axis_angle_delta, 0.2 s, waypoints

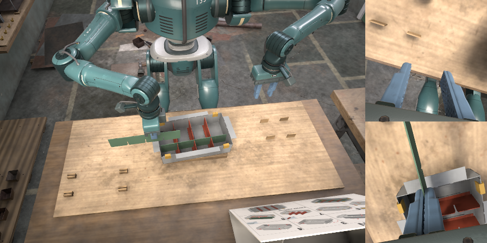R 498 -136 142, 0 -1 -100, -100 -6 0, 0. L 377 258 166, 0 0 -100, 10 -99 0, 40. Base. Camera 979 -67 833, -60 3 -80, 9 100 -2

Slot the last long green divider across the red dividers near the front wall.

right position: -1.8 5.0 0.0; rotation: 0.55 -0.21 0.81 0.9
left position: 0.0 0.0 0.0
base: 0.0 0.0 0.0
